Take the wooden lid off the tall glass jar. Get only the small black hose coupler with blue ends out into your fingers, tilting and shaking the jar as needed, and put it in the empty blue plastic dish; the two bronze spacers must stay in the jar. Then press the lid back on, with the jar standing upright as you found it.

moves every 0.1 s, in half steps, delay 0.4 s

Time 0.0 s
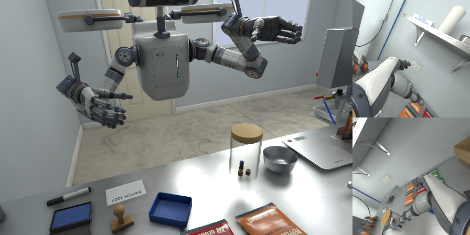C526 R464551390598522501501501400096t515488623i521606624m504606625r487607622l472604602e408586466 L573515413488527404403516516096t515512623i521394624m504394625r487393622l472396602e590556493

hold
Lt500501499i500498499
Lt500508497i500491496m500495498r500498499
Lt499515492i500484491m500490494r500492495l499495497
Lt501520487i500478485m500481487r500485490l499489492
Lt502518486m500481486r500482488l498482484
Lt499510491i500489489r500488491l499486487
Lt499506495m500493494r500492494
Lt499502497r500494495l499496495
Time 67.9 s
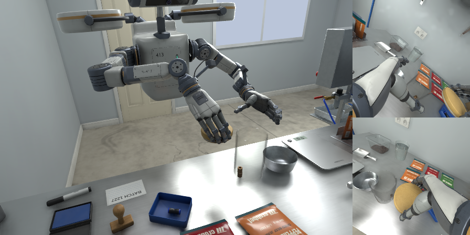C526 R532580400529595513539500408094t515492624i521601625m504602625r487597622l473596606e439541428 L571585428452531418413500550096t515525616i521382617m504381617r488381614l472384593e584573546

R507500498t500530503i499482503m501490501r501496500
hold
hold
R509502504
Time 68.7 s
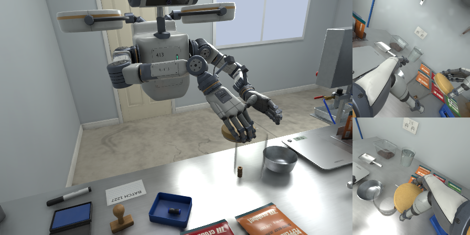C526 R546578395529595514545500411094t515492624i521601625m504602625r488597622l473596606e455540429 L571585428452531418413500550096t515525616i521382617m504381617r488381614l472384593e584573546

R544506531
R530514520
R517518510
R506522505
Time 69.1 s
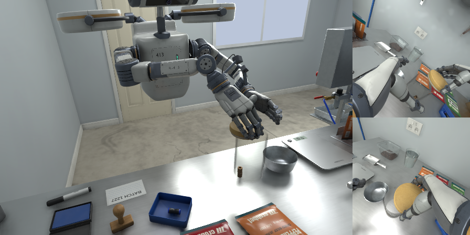C526 R556579401529595515545500411094t515492624i521601625m504602625r488597622l473596606e464539431 L571585428452531418413500550096t515525616i521382617m504381617r488381614l472384593e583573546

R500522503
R500520500
R500516500
R500516500
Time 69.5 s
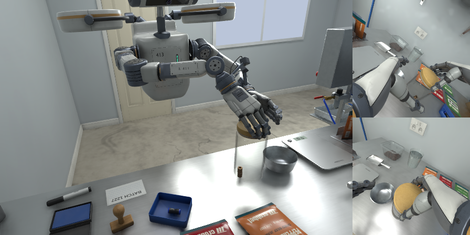C526 R560582404529595514545500411094t515492624i521601625m504601625r488597622l473596606e468541433 L571585428452531418413500550096t515525616i521382617m504381617r488381614l472384593e584573546

R500518500
R500520500
R502520501
R502520501
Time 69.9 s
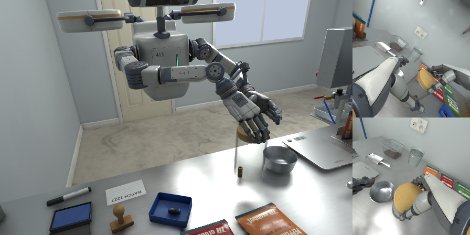C526 R560585404529595514545500411094t515492624i521601625m504601625r488597622l473596606e468542433 L571585428452531418413500550096t515525616i521382617m504381617r488381614l472384593e584573546

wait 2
R502516501t500515503i499491502m500496501r500498500
R502512501t499500500i500499500m500500501r500500501
R502506501t500498499i500502500m500502500r500502500l500502499
R500500500t500497499i500503500m500504500r500504500l500504498
R500496500t500493497i500510496m500510496r500514496l500512493
R500492500t500484491i499515492m500514493r500517494l500517489
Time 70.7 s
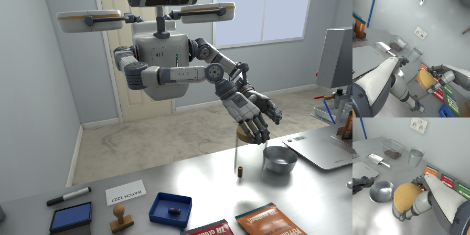C526 R560586404529595514545499411095t515491624i521601625m504601625r488597622l473596606e468543433 L570585428452531418413500550096t515525616i521382617m504381617r488381614l472384593e583573546

R500492500t500487492i500515491m500513492
R500488500t499493495i500512493m500508495r500510495
R500474500t500499499i501507495l499504496
R497458500501500498500i500500499
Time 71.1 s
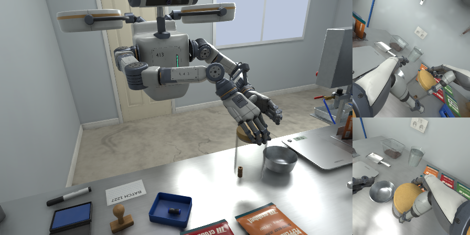C526 R560586404529595515545500411096t515487623i521606624m504606625r488602622l473600605e468543433 L571585428452531418413500550096t515525616i521382617m504381617r488381614l472384593e584573546

R489454502502504494500e479474492
R475456504504508488500
R457462508508510479500
R443466510512514471500
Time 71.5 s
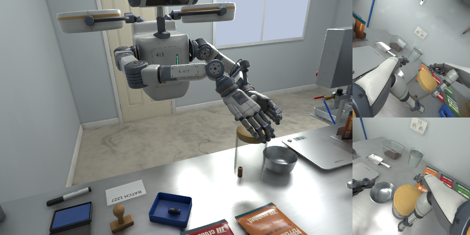C526 R560582404529595514545500411096t515475616i521620616m504618618r488618615l473614595e468541433 L571585428452531418413500550096t515525616i521382617m504381617r488381614l472384593e584573546

R437468510513516470500
R439468512511516468500
R440470513511516468500
R440470513513516470500
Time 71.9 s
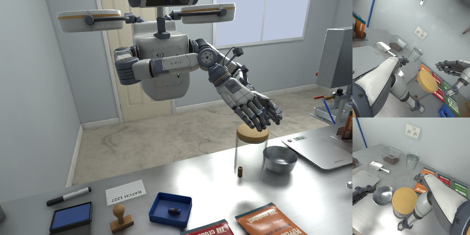C526 R555573405539591516540499408096t515475616i521618617m504619618r488619614l473613596e459538430 L571585428452531418413500550096t515525616i521382617m504381617r488381614l472384593e584573546

R452476511511512476500
R467484508508508483500
R485492504
R496498502501502498500
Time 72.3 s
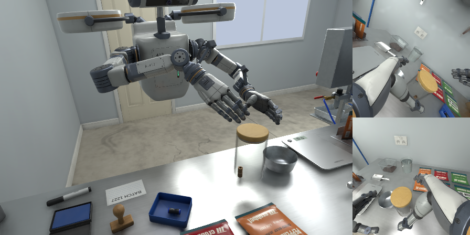C526 R542565408561577516528498404096t515475616i521618617m504619618r488619614l473613596e439543428 L571585428452531418413500550096t515525616i521382617m504381617r488381614l472384593e584573546

hold
hold
hold
hold
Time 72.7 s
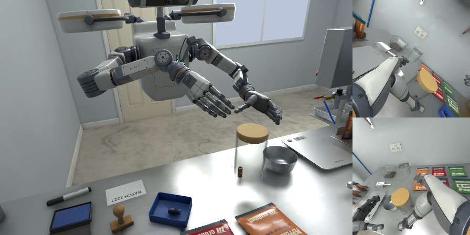C526 R535560410572567515521500402096t515475616i521618617m504619618r488619614l473613596e429546430 L571585428452531418413500550096t515525616i521382617m504381617r488381614l472384593e584573546

hold
hold
hold
hold
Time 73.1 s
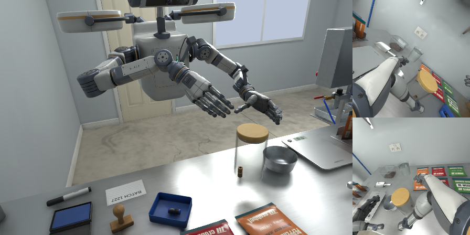C526 R535561410572567515520500402096t515475616i521618617m504619618r488619614l473613596e429546430 L571585428452531418413500550096t515525616i521382617m504381617r488381614l472384593e584573546

hold
hold
hold
hold
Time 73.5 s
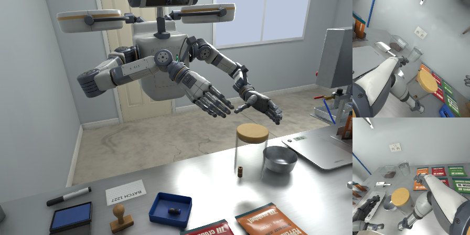C526 R535561410572567515520500402096t515475616i521618617m504619618r488619614l473613596e429546430 L571585428452531418413500550096t515525616i521382617m504381617r488381614l472384593e584573546

done
